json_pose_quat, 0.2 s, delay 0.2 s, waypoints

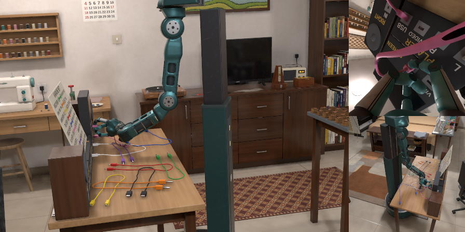R 542 -61 119, 97 -23 2, 23 97 -3, 20, tips 0 29 105, 11 6 148, -11 7 149. Base. Camera -365 1795 628, 24 -94 -23, -97 -24 -5
{"arm": {"position": [0.542, -0.061, 0.119], "rotation": [0.709, 0.073, 0.696, -0.092], "gripper": 0.020, "thumb": [0.000, 0.029, 0.105], "index": [0.011, 0.006, 0.148], "middle": [-0.011, 0.007, 0.149]}, "base": [0.000, 0.000, 0.000]}

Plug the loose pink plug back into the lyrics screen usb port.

{"arm": {"position": [0.556, -0.054, 0.120], "rotation": [0.705, 0.075, 0.700, -0.089], "gripper": 0.005, "thumb": [0.000, 0.028, 0.105], "index": [-0.007, -0.003, 0.137], "middle": [0.006, -0.003, 0.138]}}
